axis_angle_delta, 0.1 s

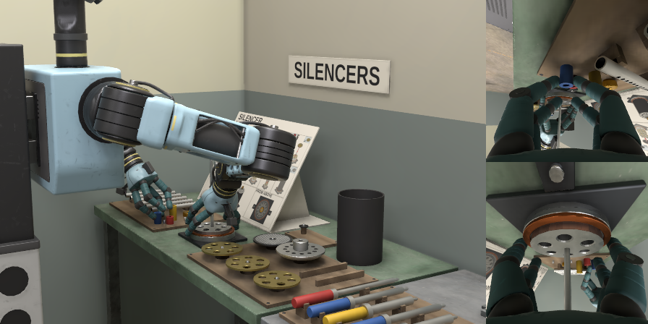R 424 127 29, 5 64 -77, -100 9 0, 112, tips 19 -65 131, 19 65 131, -19 51 135, -19 -51 135. L 355 279 39, 31 -56 -77, 87 50 -1, 17, tips 19 15 131, 19 -18 131, -19 -15 131, -19 15 131. Base. Camera -359 -1374 502, 50 85 -18, 86 -51 0

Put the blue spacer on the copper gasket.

right position: -0.1 -0.6 0.7; gripper: 11.2; thumb: 0.0 -0.1 0.0; index: 0.0 0.1 0.0; middle: 0.0 0.8 -0.2; ring: 0.0 -0.8 -0.2
left position: 0.0 0.0 0.0; gripper: 1.9; thumb: 0.0 0.2 0.0; index: 0.0 -0.1 0.0; middle: 0.0 0.4 0.1; ring: 0.0 -0.4 0.1
base: 0.0 0.0 0.0
